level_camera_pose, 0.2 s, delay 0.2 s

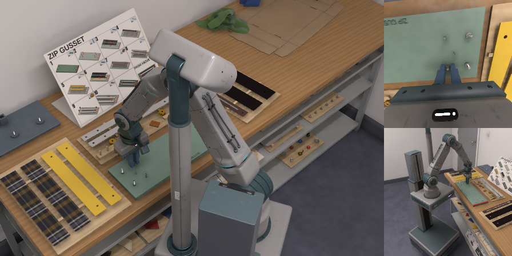R -196 1342 1129, 0 100 1, -75 0 -66, 12. Base. Camera 1379, 0 72 69, 100 0 0
R451836532500600501425500434012 B500500500

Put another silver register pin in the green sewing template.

R451832533500600501425500434015
